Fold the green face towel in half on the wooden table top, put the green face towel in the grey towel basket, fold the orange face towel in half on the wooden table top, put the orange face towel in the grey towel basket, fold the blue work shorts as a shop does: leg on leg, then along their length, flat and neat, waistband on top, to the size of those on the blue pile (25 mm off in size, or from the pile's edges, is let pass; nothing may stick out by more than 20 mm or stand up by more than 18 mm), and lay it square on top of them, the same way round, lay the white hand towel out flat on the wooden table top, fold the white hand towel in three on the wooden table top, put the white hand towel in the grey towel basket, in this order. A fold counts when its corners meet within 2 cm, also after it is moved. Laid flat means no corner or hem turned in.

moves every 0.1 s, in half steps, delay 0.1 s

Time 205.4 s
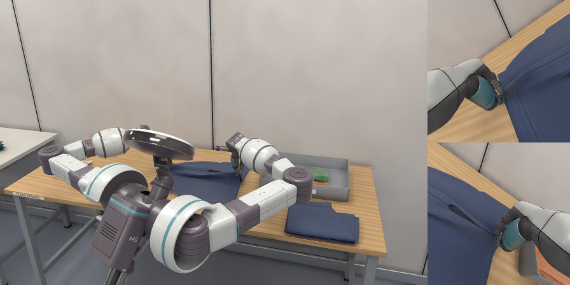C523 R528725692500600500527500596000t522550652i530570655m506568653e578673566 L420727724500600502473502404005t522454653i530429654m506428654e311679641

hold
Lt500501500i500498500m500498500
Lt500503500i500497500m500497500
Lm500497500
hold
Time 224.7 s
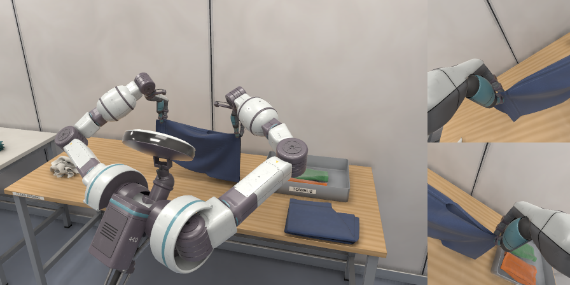C523 R528669692500600500529500596000t522550652i530570655m506567653e571644567 L428660723500600500471500404000t522454654i531433656m506434655e329663657

R507496483500514500500 L524494532500514500500
R507496480500516500500 L528496536500516500500
R509496481500516500500 L528496536500516500500
R507496483500516500500 L528496536502516501500
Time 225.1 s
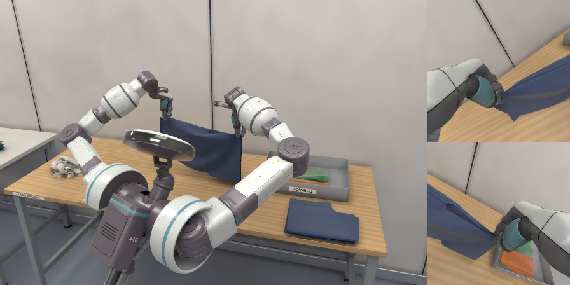C523 R529668689500600500538500592000t522550652i530570655m506567653e572643565 L433660729500600499461499408000t522454654i531433656m506434655e333661660

R505498484500516500500 L528496533503516500500
R503498482500516500500 L531498532501516498500
R503498482498516499500 L528500533501516498500e525500516
R502498484498516499500 L531500532500516500500
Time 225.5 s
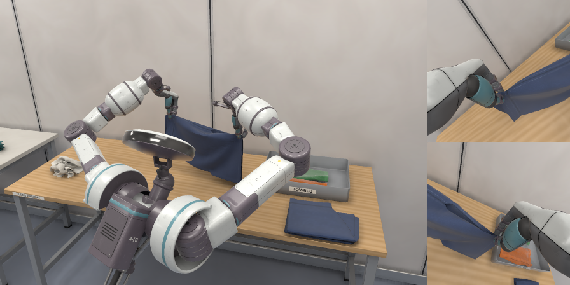C523 R530668685500600500549500587000t522550652i530570654m506567653e573642563 L439659737500600500451500413000t522454654i531433656m506434655e338658663

R501498486500516500500 L532500531500516500500
R500500483500516500500 L533498529501516498500
R501498481500516500500 L534498528501516498500
R500498483498516499500e496484495 L534498528501514498500
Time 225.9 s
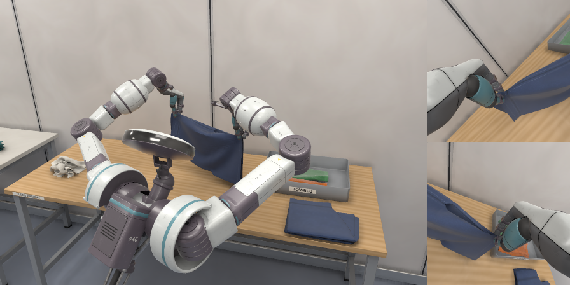C523 R530668682500600500558500582000t522550652i530570654m506567653e573640562 L445659742500600499442499418000t522454654i531433656m506434655e345657666

R501500486498516499500 L536498526500514500500
R499500484498514499500 L536500529502516501500
R499498484500514500500 L537500527502516501500
R499498484500516500500 L538500526501516498500
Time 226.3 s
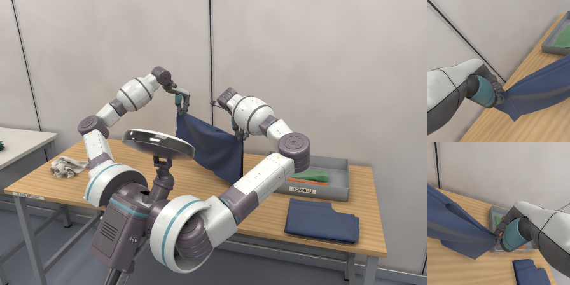C523 R530668678500600500567500574000t522550652i530570654m506567653e572637562 L454659749499600500432499426000t522454654i531433656m506435655e352654670

R498498486500516500500 L537498524501516498500
R495498489500516500500 L536500526501516498500e543498516
R495500489500516500500 L536500526500516500500e547498517
R494502491498516499500 L537502527500514500500
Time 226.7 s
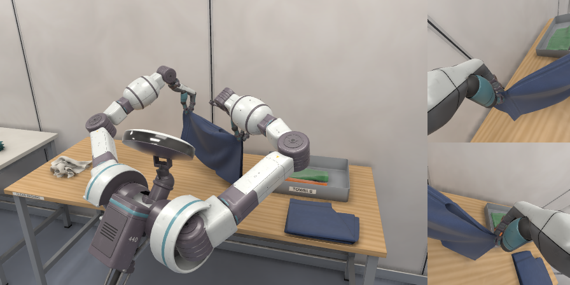C523 R530667676500600501575500566000t522550652i530570654m506568653e572636562 L461659754500600500424500435000t523454654i531433656m506435655e361653673

R493502490498516499500 L538500526500514500500
R493504490500516500500 L538502523501516498500
R493502490500516500500 L536502522503516500500
R491502491498514499500 L535504520502514501500
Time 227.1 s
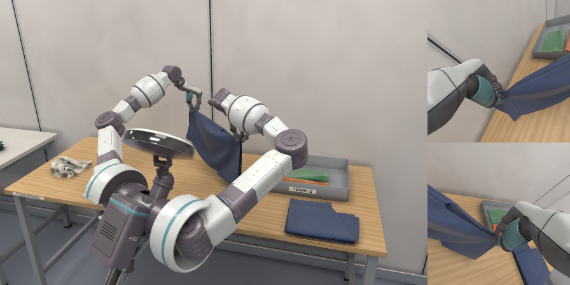C523 R529668674500600501583500556000t522550652i530570654m506568653e570634563 L469660760500600499417500444000t523454654i531433656m506435655e371651676

R492502494498512499500 L530502520500512500500
R492502497500508500500 L522502514500510500500
R494500498500506500500 L516500509501506498500
hold
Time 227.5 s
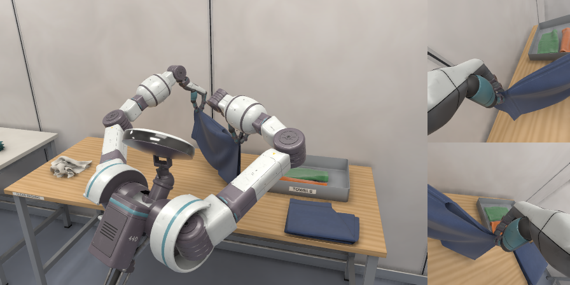C523 R527669673500600500587500550000t522550652i530570654m506568653e568634565 L475661763499600500413499451000t523454654i531433656m506435655e380650678

hold
hold
hold
hold
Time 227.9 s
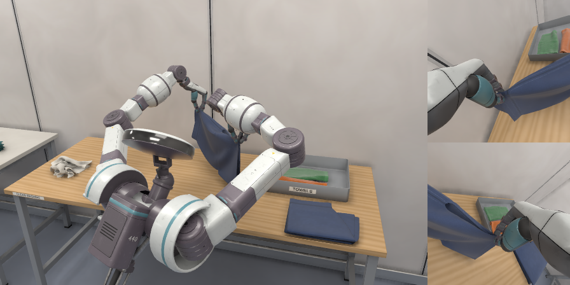C523 R527669673500600500587500549000t522550652i530569654m506568653e568634565 L475660764500600500413500451000t523454654i531433656m506435655e381650678

hold
hold
hold
hold
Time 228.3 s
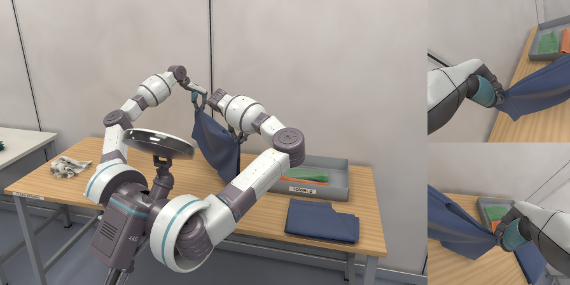C523 R527669673500600500587500549000t522550652i530569654m506568653e568634565 L476660764500600500413500451000t523454654i531433656m506435655e381650678

hold
hold
hold
hold
hold
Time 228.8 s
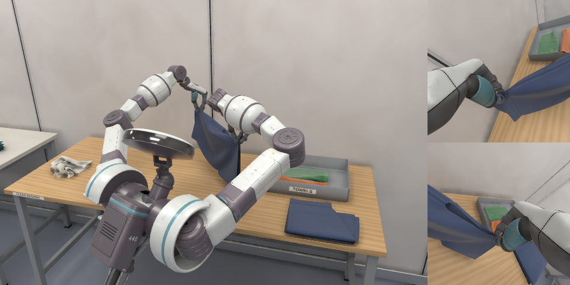C523 R527669673500600500587500549000t522550652i530569654m506568653e568634565 L476660764500600500413500451000t523454654i531433656m506435655e381650678

hold
hold
hold
hold
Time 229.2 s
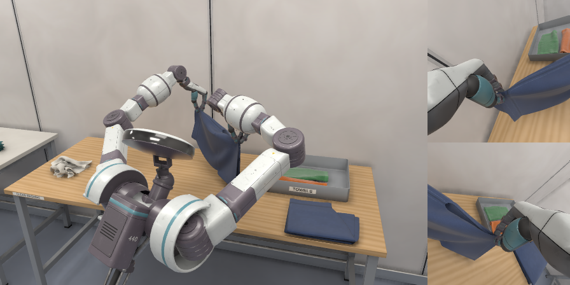C523 R527669673500600500587500549000t522550652i530569654m506568653e568634565 L476660764500600500413500451000t523454654i531433656m506435655e381650678

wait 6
R495506496 L495504496
R489512492 L489512495
R481518489e500502500 L480518490
R475522487e499502502 L472522487
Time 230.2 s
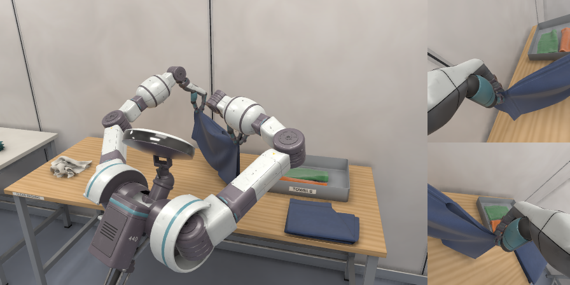C523 R525670672500600500587500549000t522550652i530570654m506568653e568634565 L474662763500600500413500451000t523454654i531433656m506435655e379651678

R470522483e499506504 L469522485
R469518482e498506506 L469518485500502500500
R469516482e498500503 L469516482
R469518482 L467516481
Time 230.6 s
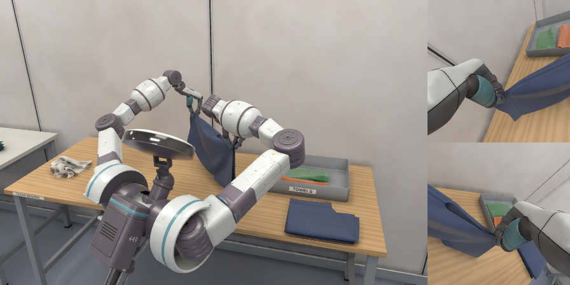C523 R519675668501600500587499549000t522550652i530569654m506568653e568635566 L468667760500600500413500451000t523454654i531433656m506435655e371655676

R467516481 L467514481
R467518481 L467518481
R469518482 L467520484
R472522484e492486501 L469522485e467520491
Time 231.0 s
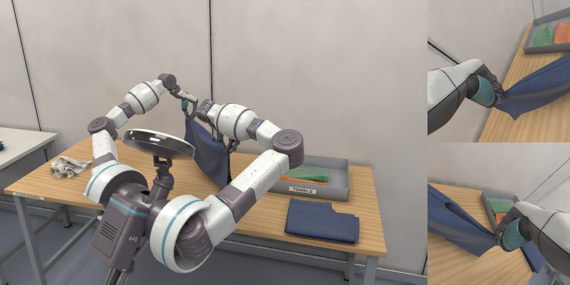C523 R513679665500600501587499549000t522550652i530570654m506568653e568636567 L461670755500600500413500451000t523454654i531433656m506435655e362657674

R472524484e488470496 L472522484
R472524484e488476499 L472524484
R470524483e494496505 L472522484
R473528483e496508509 L472526484
